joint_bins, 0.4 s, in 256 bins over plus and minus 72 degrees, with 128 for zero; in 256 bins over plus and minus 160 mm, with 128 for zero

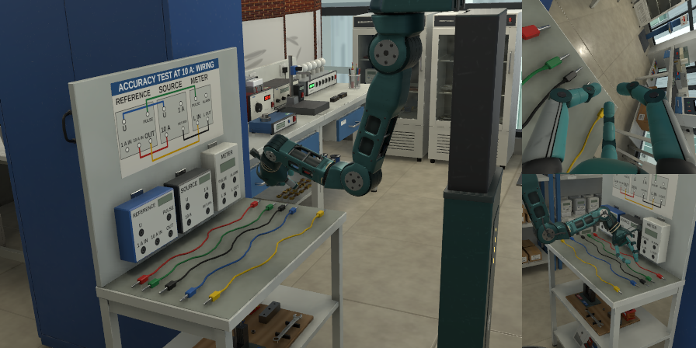R joints 9 9 99 -27 -70 129, 472 -231 922, -7 -84 -54, -88 -20 42, 28, tips 0 -23 153, 19 11 153, -19 11 153. Torso joints 726. Base. Camera -275 1485 1535, 42 -86 -30, -90 -43 -5

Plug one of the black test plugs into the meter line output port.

128 128 128 128 128 128 50 128 128 128 128 128 128 128 128 128 100 128 128 128
